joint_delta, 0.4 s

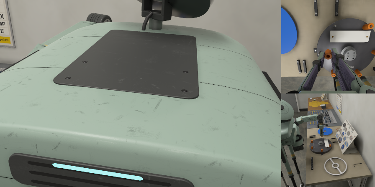R joints -103 107 64 118 62 103 -21, 513 237 133, 0 0 -100, -1 -100 0, 20. Torso joints 603. Base. Camera -399 -59 589, 88 13 -45, 17 -98 4

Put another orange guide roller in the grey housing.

R435495523500519488575494 T499 B500500500
